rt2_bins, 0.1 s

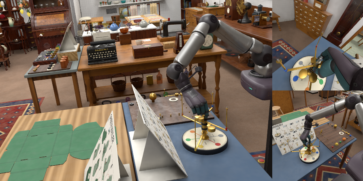R 462 297 147, -29 -9 -95, -32 95 0, 7, tips 15 31 124, 15 62 125, 7 45 63, -10 43 56, -22 42 51. Base. Camera 773 1422 736, -1 -93 -36, -99 5 -9

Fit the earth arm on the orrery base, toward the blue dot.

0 128 129 128 128 128 137 255 128 128 128 128 128 128 128 128 128 128 128 128 128 128 128 128 128 128
